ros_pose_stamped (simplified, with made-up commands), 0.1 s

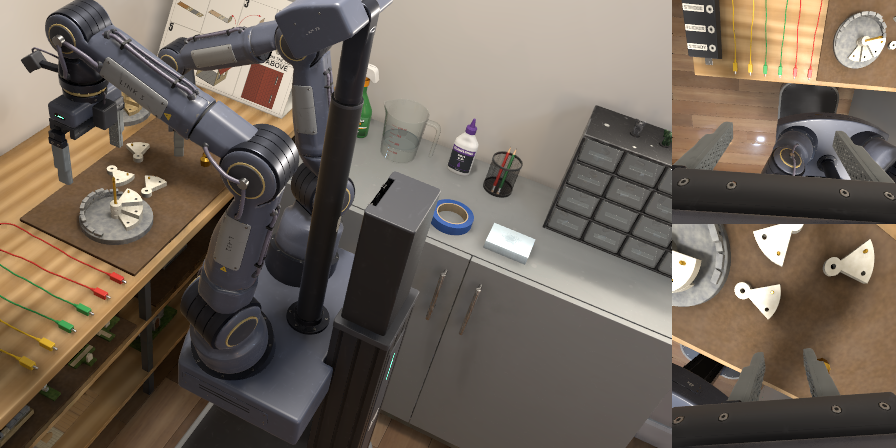R 425 -197 973, 0 1 -100, 59 -81 0, 42. L 302 218 1246, 0 0 -100, 0 -100 0, 110. Base. Camera -359 936 1983, 24 -71 -66, -89 -43 14
right_pose: {position: {x: 0.4248, y: -0.1967, z: 0.9729}, orientation: {x: -0.951, y: -0.309, z: -0.001, w: 0.003}}
right_gripper: {position: 0.0418}
left_pose: {position: {x: 0.3025, y: 0.2181, z: 1.2457}, orientation: {x: -1.000, y: 0.000, z: 0.001, w: 0.000}}
left_gripper: {position: 0.1100}
base: {forward: 0.0000, left: 0.0000, turn_left: 0.000}

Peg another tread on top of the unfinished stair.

right_pose: {position: {x: 0.4182, y: -0.2524, z: 0.9591}, orientation: {x: -0.975, y: -0.221, z: -0.001, w: 0.003}}
left_pose: {position: {x: 0.3026, y: 0.2183, z: 1.2456}, orientation: {x: -1.000, y: 0.000, z: 0.000, w: 0.000}}
